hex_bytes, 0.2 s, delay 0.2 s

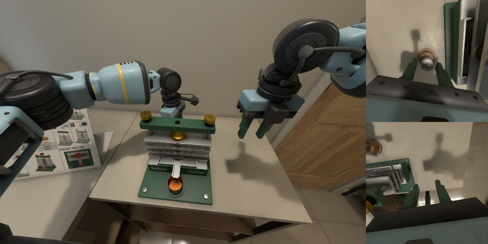R 188 250 229, 0 100 0, 100 0 1, 41. L -23 372 375, 13 99 -6, -43 0 -90, 46. Base. Head 5 42. Camera 450, 0 67 74, 100 0 0

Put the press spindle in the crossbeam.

800800800800800800A05800800800800800800CAF800800800800800
